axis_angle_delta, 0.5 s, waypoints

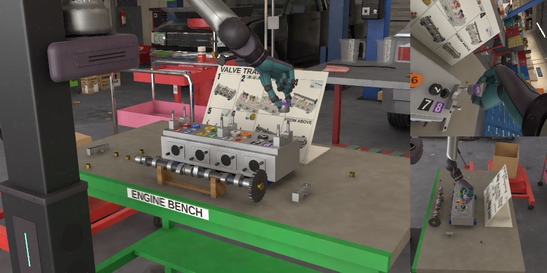R 482 -297 218, -7 -42 -90, 99 -17 1, 15, tips 15 26 124, 15 67 125, 7 45 63, -10 42 56, -22 42 51. Base. Camera -714 -904 499, 78 57 -27, 58 -81 -3

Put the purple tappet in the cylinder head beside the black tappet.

position: -2.1 1.8 -6.7; rotation: 0.05 0.03 1.00 9.4; gripper: 0.0; thumb: 0.1 0.9 -0.2; index: 0.1 -0.9 -0.2; middle: 0.0 0.0 0.0; ring: 0.0 0.0 0.0; little: 0.0 0.0 0.0
base: 0.0 0.0 0.0
